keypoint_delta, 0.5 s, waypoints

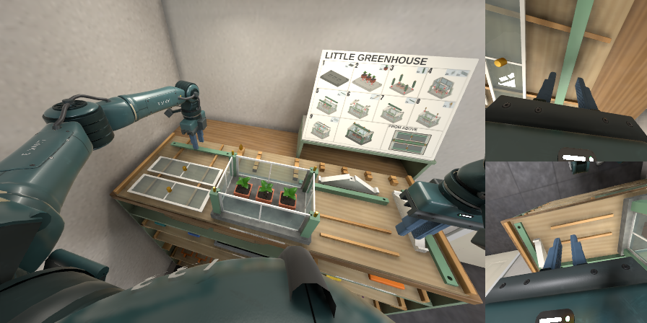R 347 347 152, 0 100 0, -96 0 26, 18. L -182 431 555, 0 100 -1, 28 1 96, 38. Base. Camera 491, 0 70 72, 100 0 0

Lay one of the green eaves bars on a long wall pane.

R500500500500500500500500500 L500533499500499501500500501 B500500500
